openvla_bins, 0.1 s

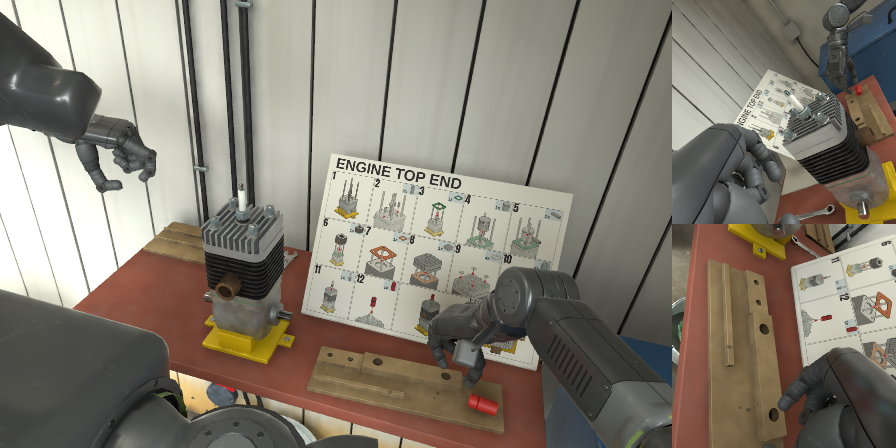R 178 217 741, 14 83 54, -62 -35 70, 19, tips 15 23 124, 15 71 126, 6 43 74, -10 40 66, -22 39 59. L -314 -58 778, 33 81 50, -95 29 15, 17, tips 17 -24 106, 17 -69 108, 6 -44 74, -10 -40 66, -21 -39 59. Base. Camera 633, 5 -85 -52

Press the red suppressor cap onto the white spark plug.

130 129 128 130 142 129 50 128 128 128 128 128 128 128 128 128 128 128 128 128 128 128 128 128 128 128 128 128 46 128 128 128 128 128 128 128 128 128 128 128 128 128 128 128 128 128 128
